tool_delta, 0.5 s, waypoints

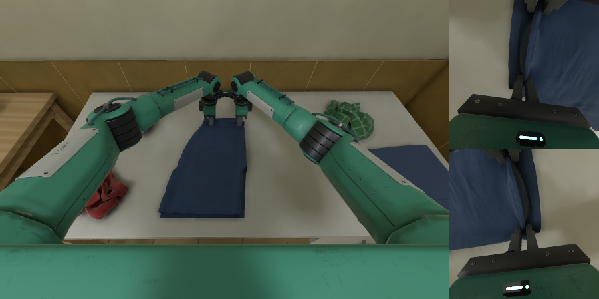R 68 658 620, 0 100 0, 0 0 100, 11. L -60 657 620, 0 100 1, 0 1 -100, 7. Base. Head 0 54. Camera 1476, 0 82 58, 100 0 0

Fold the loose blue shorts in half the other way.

R499499502500500500496 L499492502499499500538 B500500500 E500500
